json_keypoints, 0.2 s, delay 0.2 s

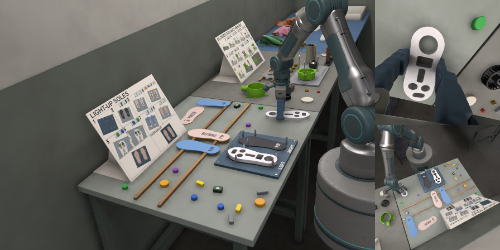R 498 -273 819, 5 -10 -99, 44 -89 12, 59. Base. Camera -283 1122 1594, 63 -62 -46, -73 -67 -10
{"arm": {"points": [491.3, -260.6, 938.5, 480.4, -238.0, 814.7, 515.3, -308.0, 823.9]}, "base": [0.0, 0.0, 0.000]}

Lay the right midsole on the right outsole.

{"arm": {"points": [484.8, -248.8, 986.4, 473.4, -230.7, 863.1, 511.7, -289.9, 871.3]}, "base": [0.1, -0.1, 0.000]}
